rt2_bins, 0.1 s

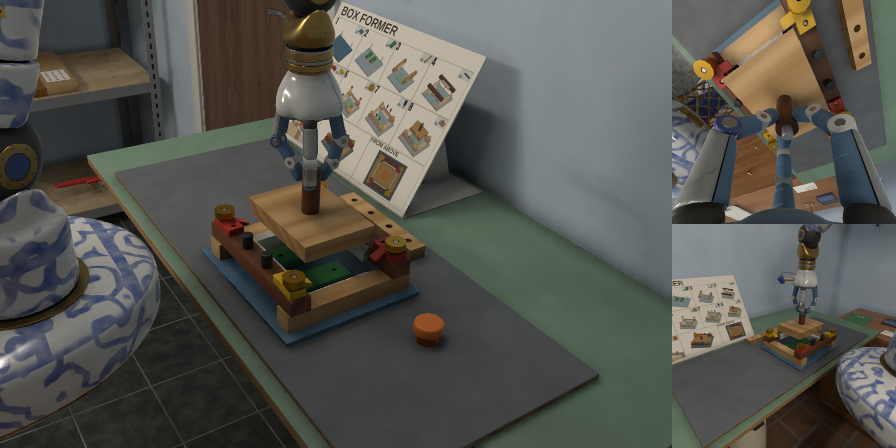R 448 -8 176, 1 -1 -100, 51 -86 1, 20, tips 0 -15 146, 17 10 146, -16 9 146. Base. Camera 1 -744 609, 48 71 -51, 84 -54 3

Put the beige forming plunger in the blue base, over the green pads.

0 127 129 127 127 126 128 247 128 128 128 128 128 128 128 128 128 128 128 128
